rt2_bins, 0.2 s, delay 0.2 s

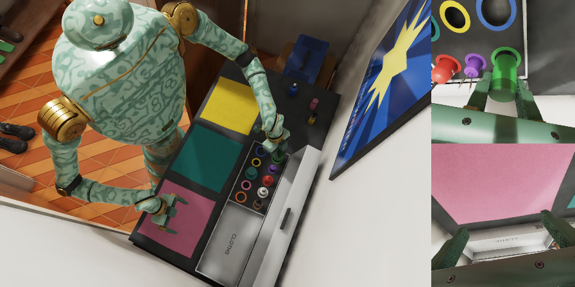R 379 -219 92, 44 18 -88, -38 92 -1, 110. L 517 249 85, 36 -4 -93, 10 99 -1, 35. Base. Camera 635 -207 1299, -27 24 -93, 75 66 -5

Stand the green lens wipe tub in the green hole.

0 128 128 128 128 128 128 0 128 128 126 128 128 128 183 128 128 128
